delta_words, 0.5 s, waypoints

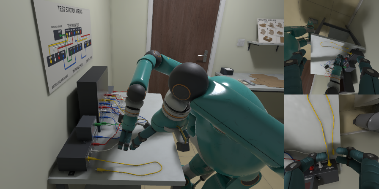R -58 487 604, -20 97 -11, -6 -13 -99, 20, tips 0 -19 130, 12 18 131, -12 18 131. L 61 315 411, -12 90 41, -97 -1 -26, 126, tips 0 75 145, 12 -74 147, -12 -74 147. Base. Camera 613, 1 38 92, 100 -4 0

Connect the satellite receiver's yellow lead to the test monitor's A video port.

R away 1 tipaway 0 open 1t500499500i500501499m500500500 L right 0 B500518500
